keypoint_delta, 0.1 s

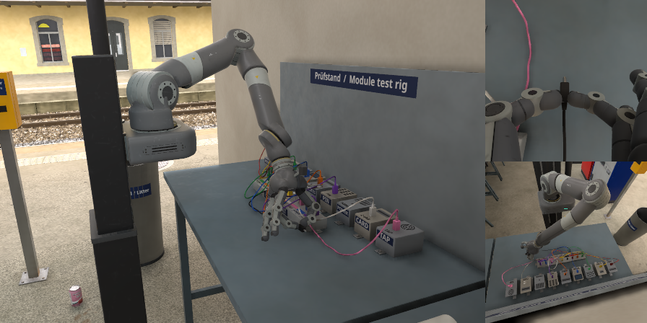R 147 493 1000, 20 79 -58, -91 -8 -41, 6, tips 0 -18 157, 30 97 175, 0 12 160, -30 98 175. Base. Camera 554, -1 28 96, 100 3 0

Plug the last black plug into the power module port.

R492467491490512517502514522t500510495i500497501m500481488r500497501 B500500500
